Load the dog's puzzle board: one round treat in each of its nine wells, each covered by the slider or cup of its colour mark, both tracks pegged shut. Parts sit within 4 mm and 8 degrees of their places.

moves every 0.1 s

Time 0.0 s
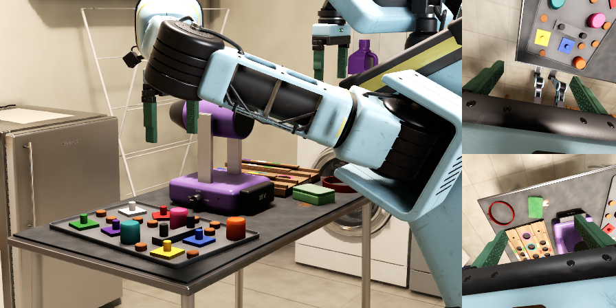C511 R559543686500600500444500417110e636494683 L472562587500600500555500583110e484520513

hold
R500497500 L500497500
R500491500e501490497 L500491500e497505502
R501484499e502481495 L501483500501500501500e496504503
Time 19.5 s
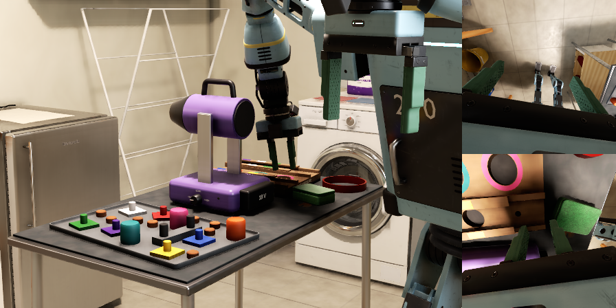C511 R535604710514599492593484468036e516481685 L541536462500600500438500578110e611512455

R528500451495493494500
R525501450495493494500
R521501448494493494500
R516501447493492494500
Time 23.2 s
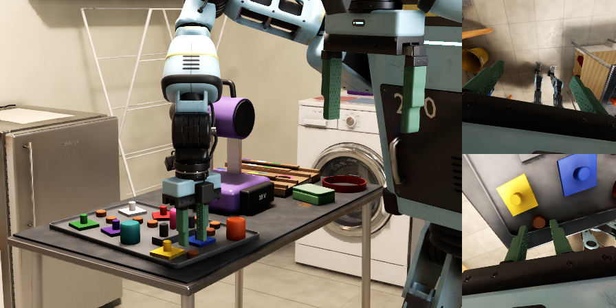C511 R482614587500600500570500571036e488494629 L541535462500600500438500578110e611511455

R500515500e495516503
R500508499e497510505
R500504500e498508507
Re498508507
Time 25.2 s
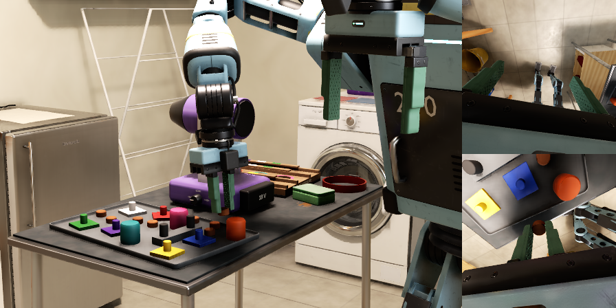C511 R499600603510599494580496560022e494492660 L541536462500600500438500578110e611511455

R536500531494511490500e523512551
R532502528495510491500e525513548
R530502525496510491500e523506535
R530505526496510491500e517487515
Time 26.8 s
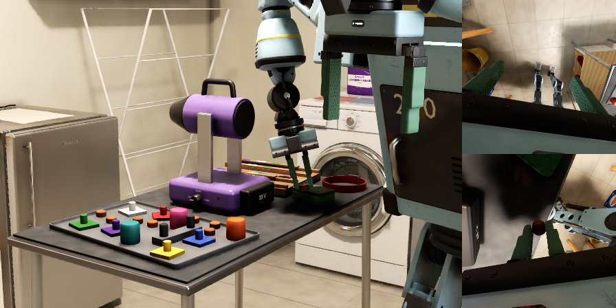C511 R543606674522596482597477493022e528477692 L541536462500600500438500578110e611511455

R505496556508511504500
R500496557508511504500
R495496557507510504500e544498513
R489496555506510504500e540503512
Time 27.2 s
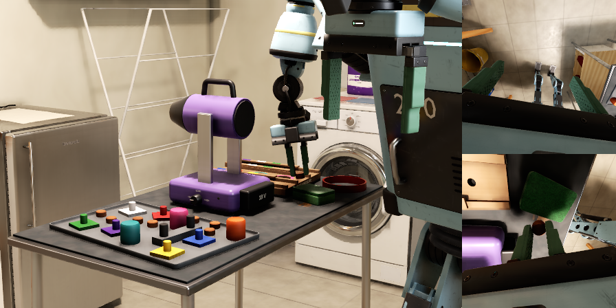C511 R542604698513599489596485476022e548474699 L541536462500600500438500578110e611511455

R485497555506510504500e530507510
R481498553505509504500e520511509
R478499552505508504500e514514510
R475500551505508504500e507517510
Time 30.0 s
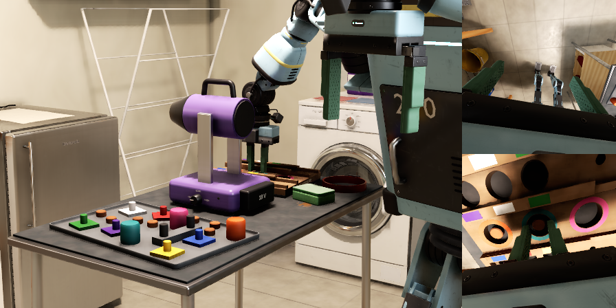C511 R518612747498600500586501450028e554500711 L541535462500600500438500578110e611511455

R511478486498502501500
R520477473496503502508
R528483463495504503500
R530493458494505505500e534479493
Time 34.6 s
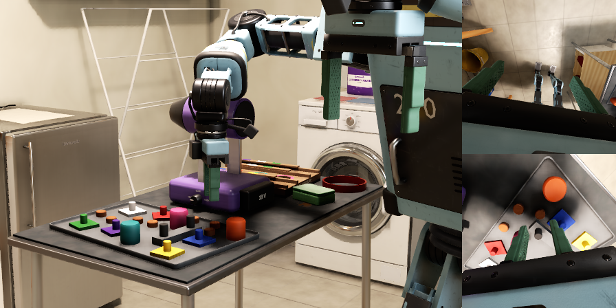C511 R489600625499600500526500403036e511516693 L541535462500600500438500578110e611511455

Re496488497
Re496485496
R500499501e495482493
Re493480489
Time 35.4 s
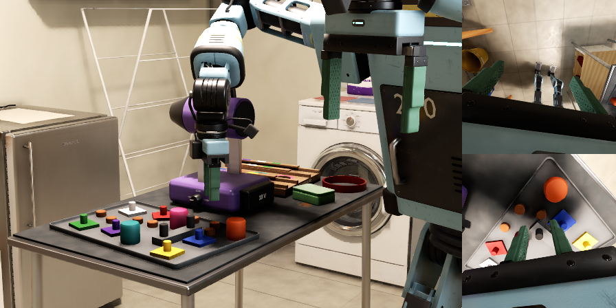C511 R490600625500600500526500404036e506497684 L541536462500600500438500578110e611511455

Re492470475
Re492473472
Re493472470
Re494473468
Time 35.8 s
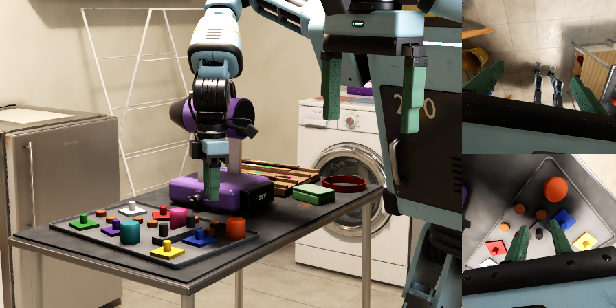C511 R490600625499600500526500404036e503485671 L541535462500600500438500578110e611511455

R500500501e494476467
Re495478465
Re496481466
Re497491477
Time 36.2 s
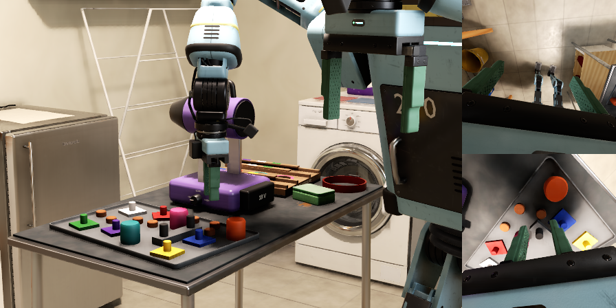C511 R490600625500600500526500404036e501476656 L541536462500600500438500578110e611511455

hold
hold
R499517498e490521506
R497534496e481536507
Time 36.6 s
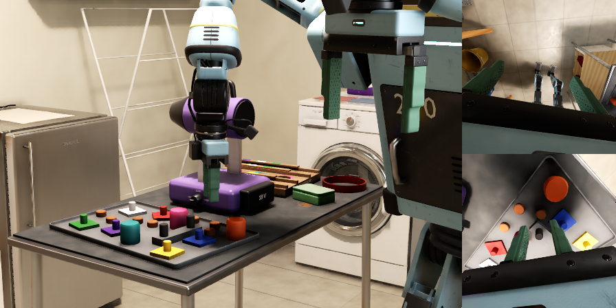C511 R490602625499600500527500404036e499478655 L542535462500600500438500578110e611511455

R497538498
R498531499
R500523500
R500513500
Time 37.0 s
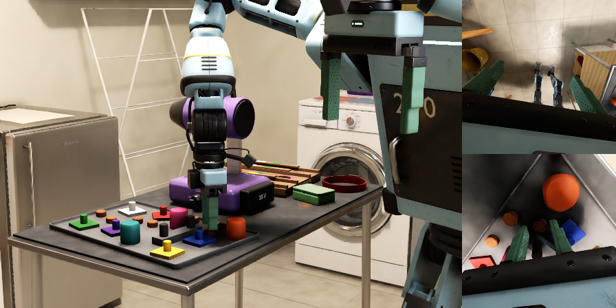C511 R489617624500600500527500404036e492492656 L541536462500600500438500578110e611511455

R500506500
R500503499
hold
hold
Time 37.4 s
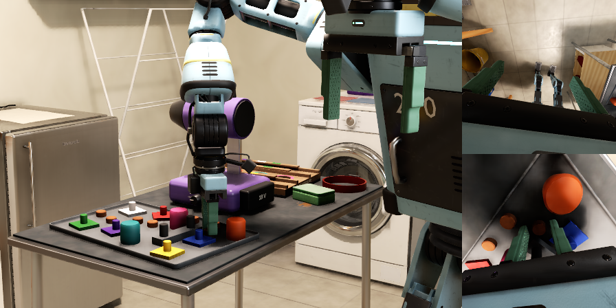C511 R489618624500600500527500404036e492494656 L541535462500600500438500578110e611511455

R500500500500500500481
hold
hold
hold
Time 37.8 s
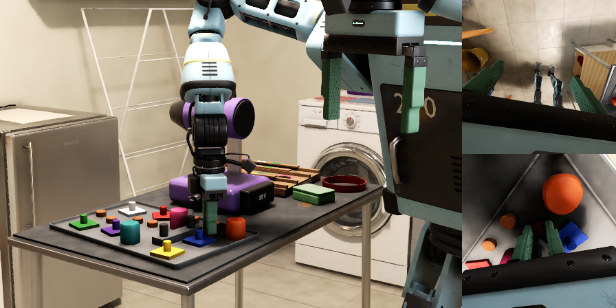C511 R489618624500600500527500404022e492494656 L541536462500600500438500578110e611511455

R500498500
R500491500500500500493
R501482500
R506470501498497499500e513470499
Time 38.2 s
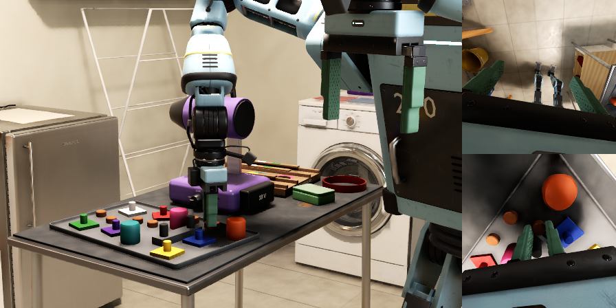C511 R489613624500600500527500404022e493490657 L541535462500600500438500578110e611511455

R514464503497494497500e520462505
R523471505495490495500e521472514
R531484508494487493500
R533493512493486493500
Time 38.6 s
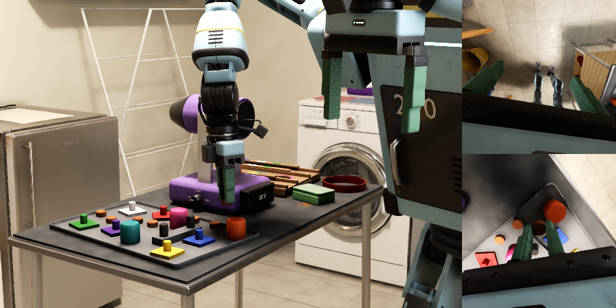C511 R499602627508599492542490410022e502478662 L541535462500600500438500578110e611511455

R535501518494487493500
R539506526495487493500
R542508532496487494500e510502517
R542509536497488495500e506500510
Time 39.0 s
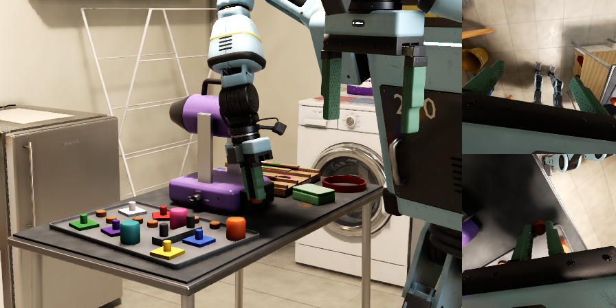C511 R516605640519597488556479420022e507479672 L541535462500600500438500578110e611511455

R540508538498489496500e504500505
R540506539499490497500
R539503540500491498500
R536500541500492498500
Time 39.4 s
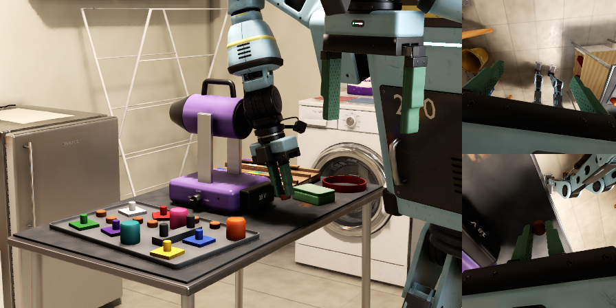C511 R533607657524596489566475430022e510479675 L541535462500600500438500578110e611511455

R533499544501492499500
R530498547501493500500
R526497548501494501500
R520496551502494501500
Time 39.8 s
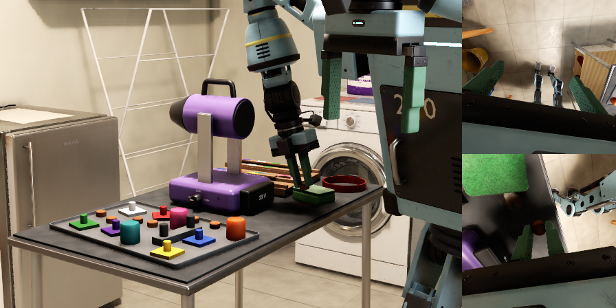C511 R544606678524597492574476436022e516477682 L541535462500600500438500578110e611511455

R514496553502494502500
R509496554502495503500
R504497555501496504500
R499498555501497504500
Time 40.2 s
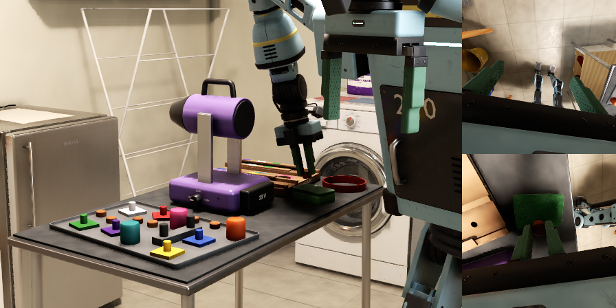C511 R547604701520598495579481441022e517478684 L541535462500600500438500578110e611511455

R496498555501497505500
R492499554501497505500
R489499555500497505500
R487500554501498505500
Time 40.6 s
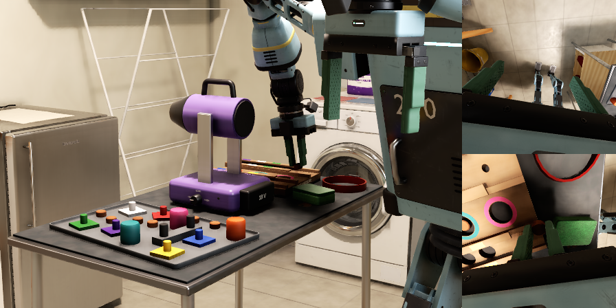C511 R543604725513599496582487445022e517485688 L541536462500600500438500578110e611511455

R485501553501498506500
R482502552501498507500
R481502552502498507500
R480502550503498506500
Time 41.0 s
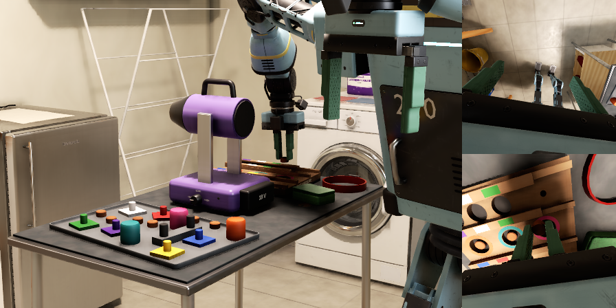C511 R535604747504600498585496447022e518495694 L541535462500600500438500578110e611511455

R480503547503498506500
R483503536502498504500
R489502523501498502500
R495501511
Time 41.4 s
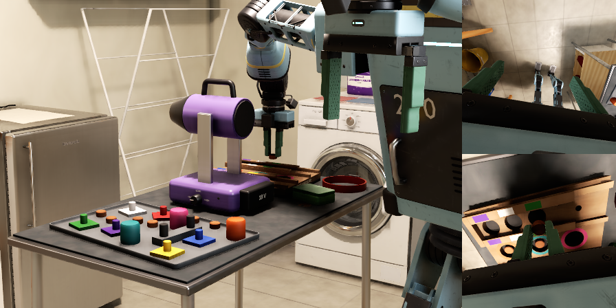C511 R528605761499600500587501450022e519506698 L541535462500600500438500578110e611511455

R498500503
hold
hold
R500510500
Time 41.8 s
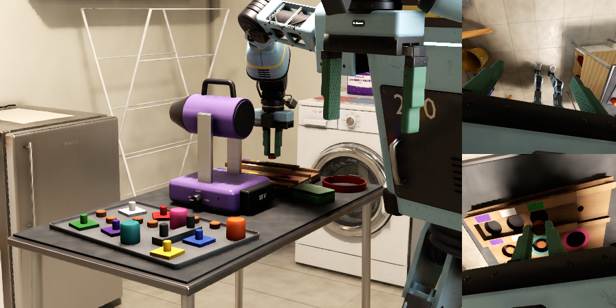C511 R528605761499600500587501450022e519507698 L541535462500600500438500578110e611511455

R500518501
R501521501
R500517501
R500512500
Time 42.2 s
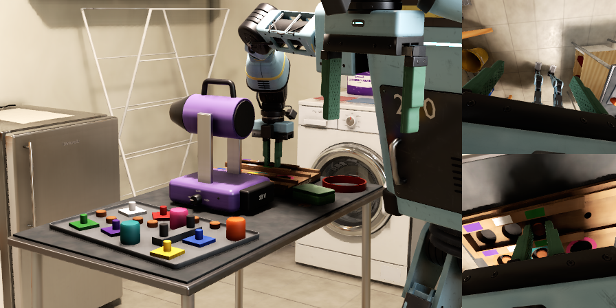C511 R528614761499600500587501450022e519514699 L541535462500600500438500578110e611511455

R500507500
R501504500
R501502500500500500510
R500501500500500500506
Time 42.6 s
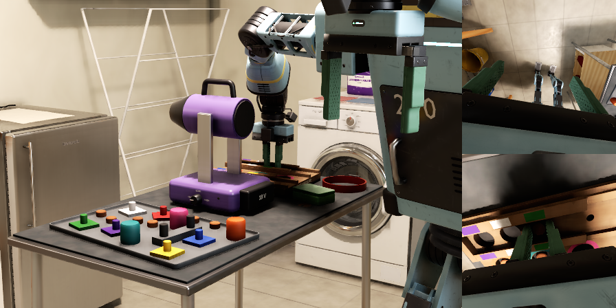C511 R528615761499600500587501450031e519516699 L541535462500600500438500578110e611511455

hold
hold
R500498500
R500491500
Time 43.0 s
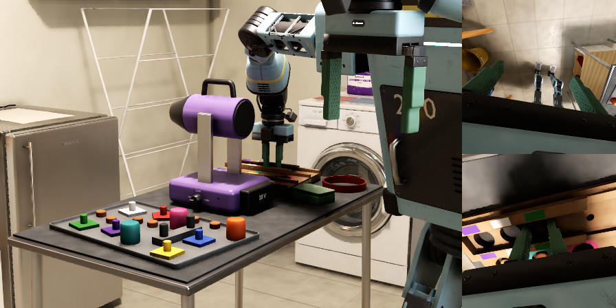C511 R528615761499600500587501450028e519516699 L541535462500600500438500578110e611511455

R501483498e496486496
R507477486500499501500
R514476472500498501508
R519485459500497501500
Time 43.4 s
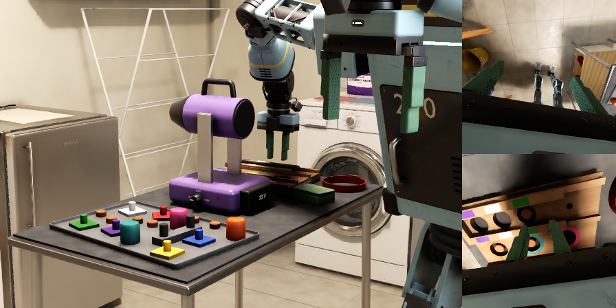C511 R532605754498600501588502452036e518504697 L541536462500600500438500578110e611511455

R523494453500496501500
R522499449498496500500
R519501449497495498500
R517502448497495496500
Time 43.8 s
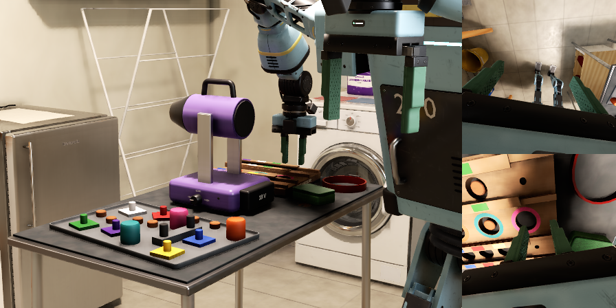C511 R542605732499600498591500458036e519490693 L541536462500600500438500578110e611511455

R515501447497496494500
R512501446496496494500
R510502445495496494500
R507503444495496493500
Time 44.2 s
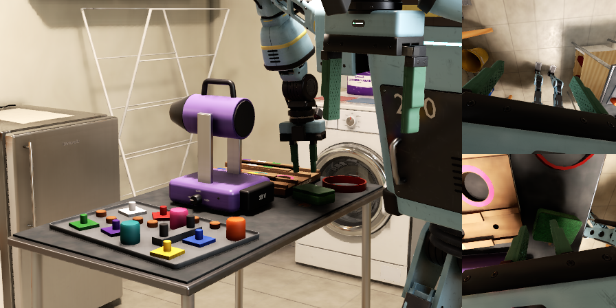C511 R548606708508599493593490464036e521482689 L541535462500600500438500578110e611511455

R504502444495496493500
R500502445495497494500
R496502445495498494500
R492502446495498495500
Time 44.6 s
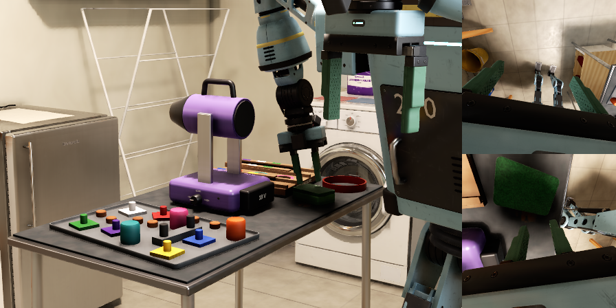C511 R547607684518597487593478469036e521478687 L541535462500600500438500578110e611511455

R487502447495498495500
R481502449495499496500
R477501450496499497500
R472500453496500499500
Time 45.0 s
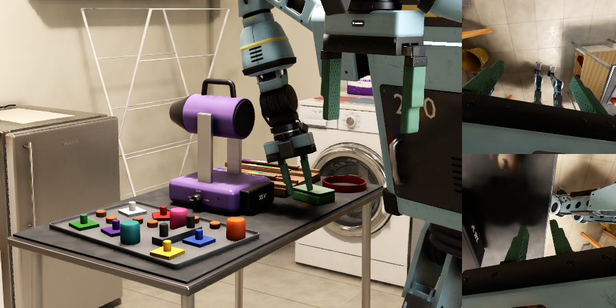C511 R539607662524595482592472472036e513479681 L541536462500600500438500578110e611511455

R469499455497501500500
R466497456499502501500
R463496458501504503500
R458494464504507506500
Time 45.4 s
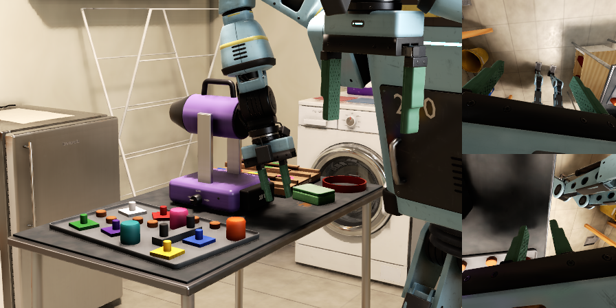C511 R525606643521596482591474468036e504478667 L541536462500600500438500578110e611511455

R453492473506509509500
R450493485509509509500
R448496494512509508500
R450501499515507505500
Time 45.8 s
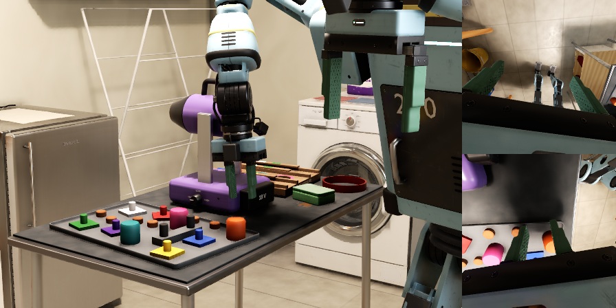C511 R503603637507600495588491453036e507478671 L541535462500600500438500578110e611511455

R455505500515505503500
R468509500512502502500
R480510500508501501500
R491507500
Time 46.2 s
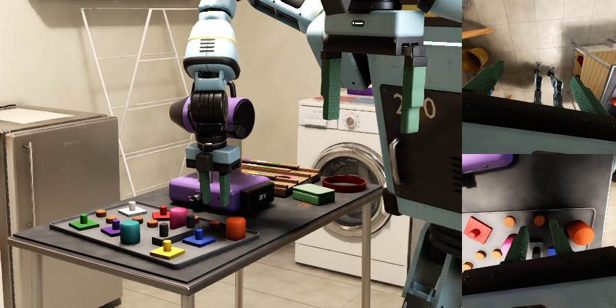C511 R491607636505599511586501450036e499483664 L541535462500600500438500578110e611511455

hold
hold
hold
R500510500
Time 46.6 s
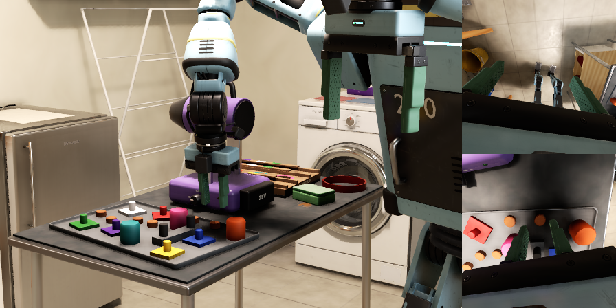C511 R491607636505599510586501450036e499484664 L541535462500600500438500578110e611511455

R500520500
R500523500
R499519499
R500513499
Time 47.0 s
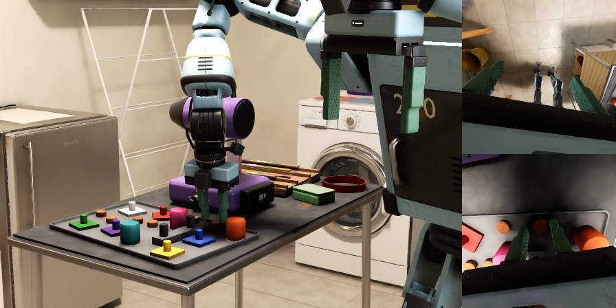C511 R491617636505599510586501450036e495492663 L541536462500600500438500578110e611511455

R500508500
R500504500
R500502500
hold
hold
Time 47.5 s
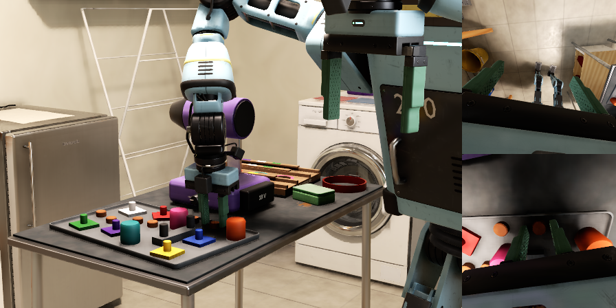C511 R491618636505599510587501450036e494494663 L541535462500600500438500578110e611511455

R500500500500500500481
hold
hold
hold
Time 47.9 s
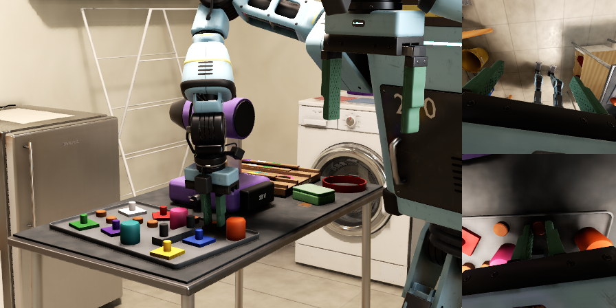C511 R491618636505599510587501450022e494494663 L541535462500600500438500578110e611511455

R500499500
R501492500500500500493
R503483501500500499500e506482498
R512472504499500498500
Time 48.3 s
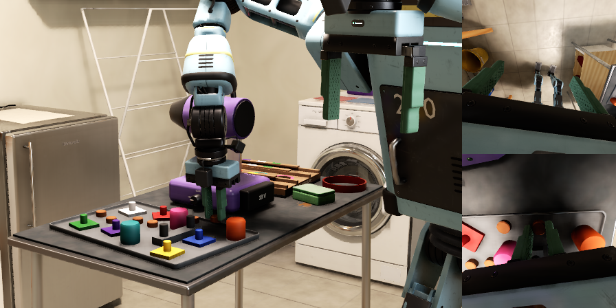C511 R492613637506599510586500450022e496490663 L541536462500600500438500578110e611511455

R524467508498500497500
R537475512497500495500
R547489516497500494500
R550500520496501493500
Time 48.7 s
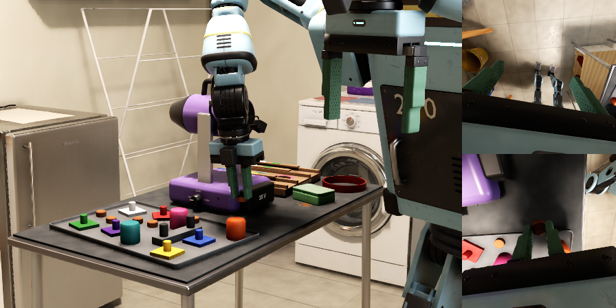C511 R509604643513599505586492450022e504479668 L541536462500600500438500578110e611511455

R550505523495501492500e508498510
R546507528496501492500
R543506533497500493500
R539504536498500495500
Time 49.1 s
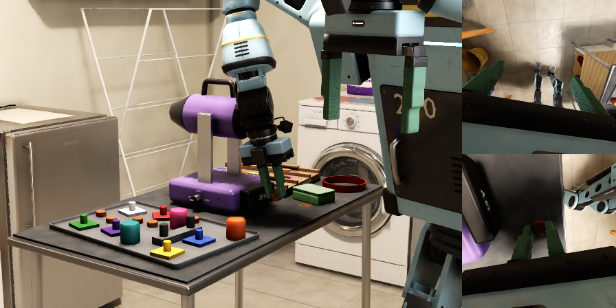C511 R528607656523597499584480450022e507479673 L541536462500600500438500578110e611511455

R536502540
R532499544501500499500
R529496547503500500500
R523493550504500501500
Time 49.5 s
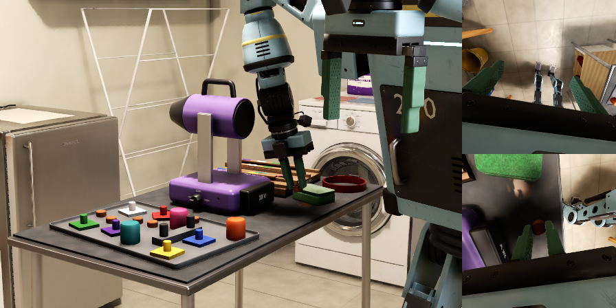C511 R540606676524597501584480449022e515478681 L541535462500600500438500578110e611511455

R517493551504499502500
R510493553504499503500
R503494554503499504500
R497496553502500504500
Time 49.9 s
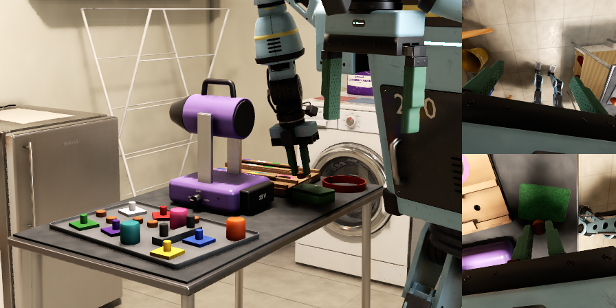C511 R543604699518598505585487450022e523474685 L541535462500600500438500578110e611511455

R492498554502500503500
R488499553502500503500
R485500552501500503500
R483501551500500503500
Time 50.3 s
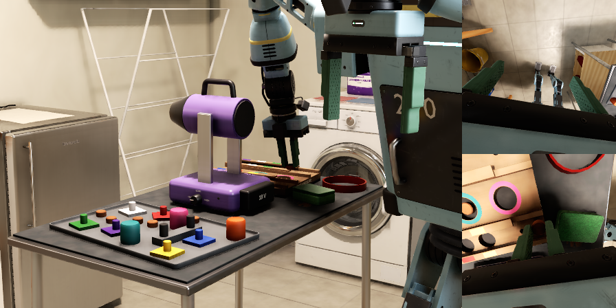C511 R537603722514599507586491449022e520479686 L541536462500600500438500578110e611511455

R482501551500500503500
R481501550500500503500
R480501550500500503500
R480501551501500503500
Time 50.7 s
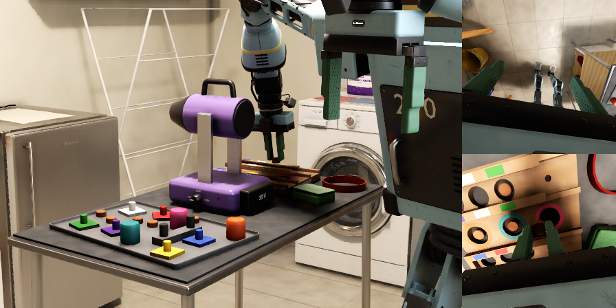C511 R529604743510599506586494449022e516489690 L541536462500600500438500578110e611511455

R479502551502499503500
R479502549503499503500
R479503545504500503500
R483503535503500503500
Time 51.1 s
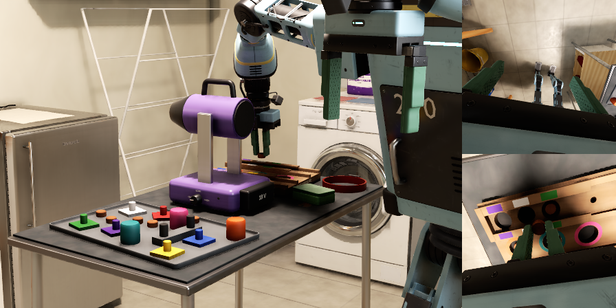C511 R519605763506599509586499450022e517503695 L541535462500600500438500578110e611511455

R488502522502499502500
R494501510
R498500503
hold
hold
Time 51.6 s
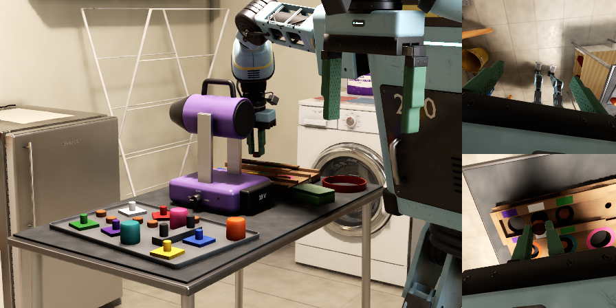C511 R517605767505599510587501450022e517508697 L541536462500600500438500578110e611511455

R500509500
R500518500500501500500
R500520500
R500517501501500500500
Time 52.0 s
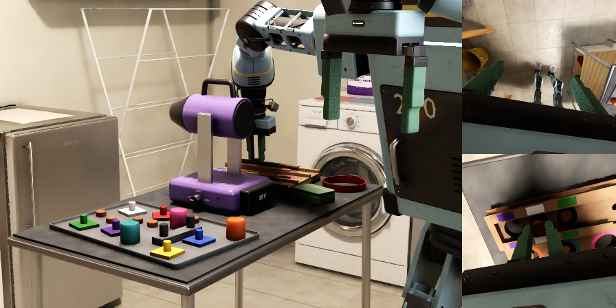C511 R517611767505599510586501450022e518513698 L541536462500600500438500578110e611511455

R500512500
R500507500
R500504500
R500502500500500500510
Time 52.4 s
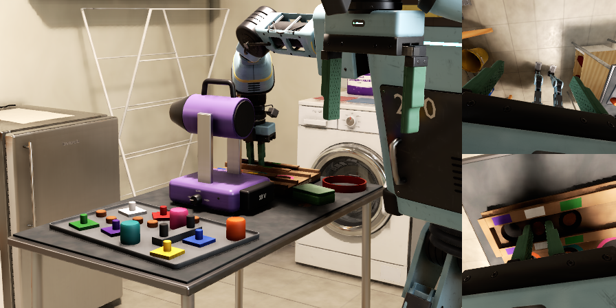C511 R517614767505599511587501450022e518516698 L541535462500600500438500578110e611511455

R500501500500500500506
hold
hold
R500498500
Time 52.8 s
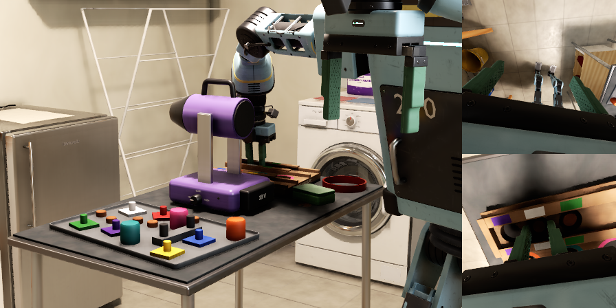C511 R517615767505599511587501450028e518516698 L541535462500600500438500578110e611511455

R500492500
R501483499
R505474492
R510470482499501500500
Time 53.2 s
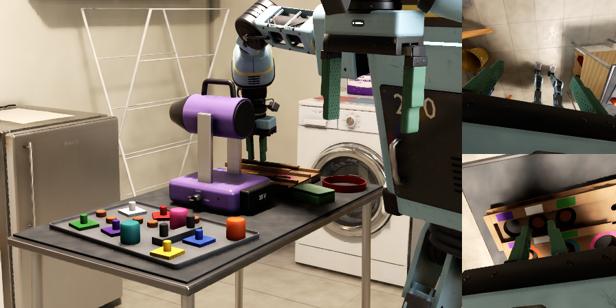C511 R518608766505599511587501450028e517509697 L541535462500600500438500578110e611511455

R517479468
R523490457498501499508
R526498453497502498500
R526501453497503498500
